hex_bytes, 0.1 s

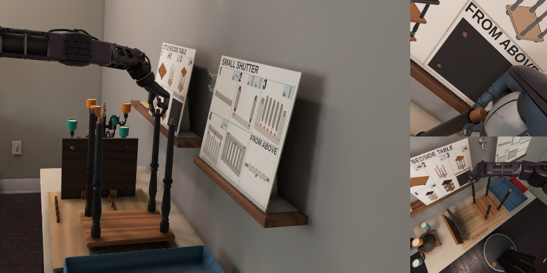R -134 292 1525, 0 100 0, 95 0 31, 6, tips 11 25 104, 13 51 105, 5 37 56, -8 33 49, -18 33 45. Base. Camera 707, 2 23 97, 100 -9 0

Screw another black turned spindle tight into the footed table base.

8008008007FA7FD9F2FFF800800800800800800800800800800800800800800800800800800
